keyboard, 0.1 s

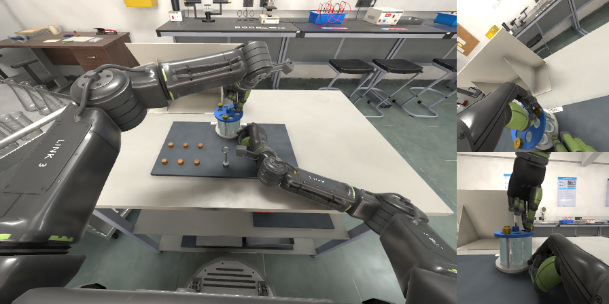R 42 399 452, -51 57 64, 35 -54 76, 0, tips 21 44 81, 17 51 125, 6 43 74, -10 41 66, -22 39 60. L 38 313 502, -3 100 9, 28 9 -95, 1, tips 9 -39 124, 24 -59 126, 6 -50 123, -10 -40 61, -21 -40 55. Base. Head 2 48. Camera 1275, 0 74 67, 100 0 0

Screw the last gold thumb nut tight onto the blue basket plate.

R> index 0 -1 0 L> e12 x1
